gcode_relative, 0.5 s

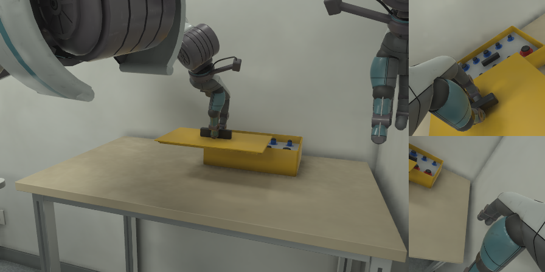R 443 -464 236, 0 0 -100, 100 0 0, 119, tips 21 -14 152, 30 130 154, 6 130 155. L 568 -41 139, -1 0 -100, -96 -29 1, 10, tips 21 -43 153, 30 -73 155, 5 -74 154. Base. Camera -178 -529 351, 79 56 -25, 58 -81 2

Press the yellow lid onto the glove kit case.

T2 G91 G1 X113.9 Y-14.6 Z7.2 A0.2 B0.3 C-0.7 S0.0
